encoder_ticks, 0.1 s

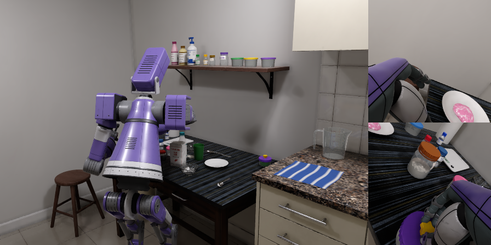R joints 105 0 -110 116 38 -101 126, 358 98 65, 0 0 -100, 100 -8 0, 14, tips 13 31 124, 24 59 125, 7 61 124, -10 44 55. L joints 12 16 16 129 -9 -59 99, 469 380 112, 80 -15 -58, -19 -98 0, 96, tips 15 9 124, 23 -102 125, 7 -103 126, -10 -40 66. Torso joints 398. Base. Camera -1359 -543 710, 95 22 -23, 22 -97 -2
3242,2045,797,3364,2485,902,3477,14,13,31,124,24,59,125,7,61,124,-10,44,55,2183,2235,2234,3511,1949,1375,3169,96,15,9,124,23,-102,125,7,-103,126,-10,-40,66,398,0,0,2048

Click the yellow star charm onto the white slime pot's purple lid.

3231,2045,782,3350,2474,916,3475,0,22,79,94,19,33,111,4,35,110,-10,43,56,2186,2236,2233,3508,1951,1374,3169,96,15,10,124,24,-102,126,6,-103,126,-10,-40,66,397,0,0,2048
